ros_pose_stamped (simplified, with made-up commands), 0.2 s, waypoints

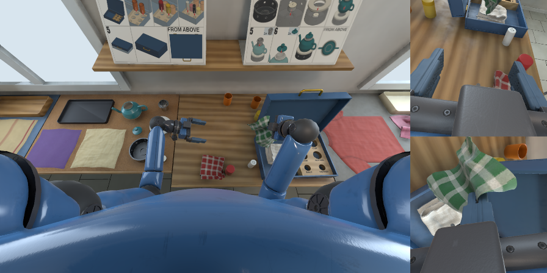R 438 -298 282, 56 0 -83, 82 -13 56, 2. L 459 10 194, 1 -94 -35, -100 -1 -1, 93. Base. Head 0 63. Camera 93 0 858, 45 0 -89, 0 -100 0
right_pose: {position: {x: 0.4380, y: -0.2976, z: 0.2817}, orientation: {x: 0.718, y: 0.631, z: 0.221, w: 0.195}}
right_gripper: {position: 0.0020}
left_pose: {position: {x: 0.4586, y: 0.0097, z: 0.1943}, orientation: {x: 0.582, y: -0.581, z: 0.408, w: 0.396}}
left_gripper: {position: 0.0932}
base: {forward: 0.0000, left: 0.0000, turn_left: 0.000}
head: {pan: 0.002, tilt: 1.099}

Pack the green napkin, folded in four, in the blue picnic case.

right_pose: {position: {x: 0.4442, y: -0.2676, z: 0.2785}, orientation: {x: 0.682, y: 0.672, z: 0.208, w: 0.203}}
right_gripper: {position: 0.0000}
left_pose: {position: {x: 0.4609, y: 0.0118, z: 0.1938}, orientation: {x: 0.577, y: -0.579, z: 0.409, w: 0.406}}
base: {forward: 0.0001, left: -0.0001, turn_left: 0.000}
